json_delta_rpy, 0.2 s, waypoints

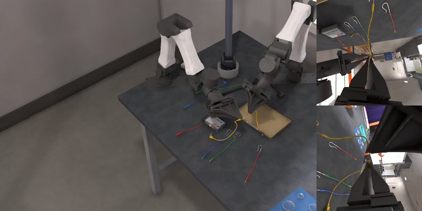R 433 20 140, 90 42 -15, 13 6 99, 6. L 415 62 156, 48 -61 -63, 87 40 27, 4. Camera 1558 -123 1343, -70 -11 -70, -6 99 -9

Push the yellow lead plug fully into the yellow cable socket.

{"right": {"position": {"x": -9.8, "y": 11.3, "z": 1.0}, "rotation": {"roll": 1.0, "pitch": 0.4, "yaw": 1.0}, "grip": 0.00}, "left": {"position": {"x": -2.0, "y": 3.8, "z": -3.4}, "rotation": {"roll": 1.0, "pitch": 0.8, "yaw": 0.6}, "grip": 0.00}}
